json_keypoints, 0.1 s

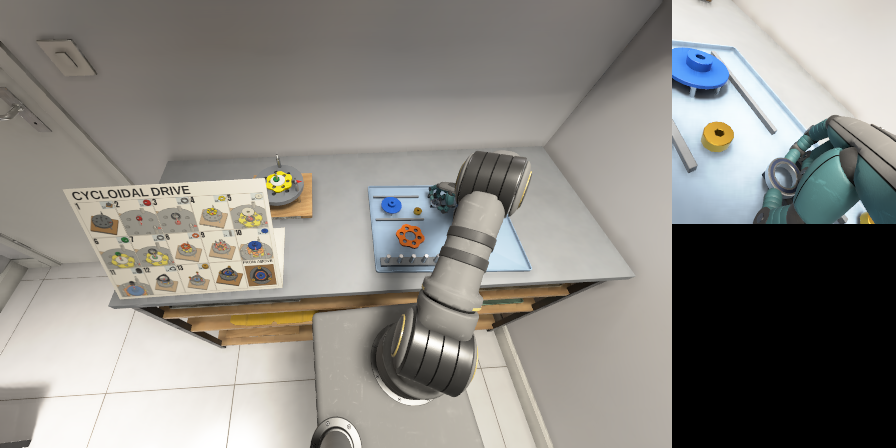R 493 -217 15, -6 23 -97, 96 29 1, 16, tips 14 19 90, 14 59 91, 5 37 55. Base. Head -6 57. Camera 10 151 690, 55 -6 -83, -10 -99 0
{"arm": {"points": [501.1, -244.0, 131.2, 476.2, -221.9, 14.5, 510.7, -211.4, 14.6], "thumb": [14.4, 19.1, 90.2], "index": [14.4, 58.8, 91.2], "middle": [5.4, 36.8, 55.2]}, "base": [0.0, 0.0, 0.000], "head": [-0.103, 0.987]}

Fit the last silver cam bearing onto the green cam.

{"arm": {"points": [509.5, -207.8, 148.0, 491.4, -183.6, 31.4, 512.1, -177.3, 31.5], "thumb": [14.4, 21.5, 88.9], "index": [15.1, 54.0, 89.7], "middle": [5.4, 36.8, 54.3]}, "base": [0.1, -0.1, 0.000]}
